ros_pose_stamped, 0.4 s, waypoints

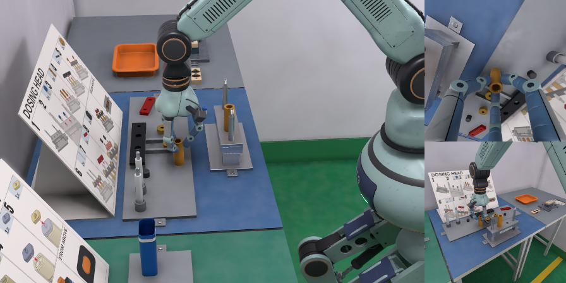R 491 8 60, -1 0 -100, 100 8 -1, 21, tips 0 -17 147, 17 10 147, -17 10 147. Camera 457 1102 811, -3 -82 -56, -100 3 1
pose: {position: {x: 0.4914, y: 0.0075, z: 0.0601}, orientation: {x: -0.677, y: -0.736, z: 0.003, w: 0.004}}
gripper: {position: 0.0214}
thumb: {thumb_x: 0.0000, thumb_y: -0.0171, thumb_z: 0.1470}
index: {index_x: 0.0168, index_y: 0.0098, index_z: 0.1469}
middle: {middle_x: -0.0169, middle_y: 0.0098, middle_z: 0.1470}

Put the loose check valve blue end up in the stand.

pose: {position: {x: 0.4915, y: 0.0075, z: 0.0600}, orientation: {x: -0.677, y: -0.736, z: 0.003, w: 0.004}}
gripper: {position: 0.0038}
thumb: {thumb_x: 0.0000, thumb_y: -0.0066, thumb_z: 0.1410}
index: {index_x: 0.0036, index_y: 0.0017, index_z: 0.1391}
middle: {middle_x: -0.0035, middle_y: 0.0015, middle_z: 0.1392}
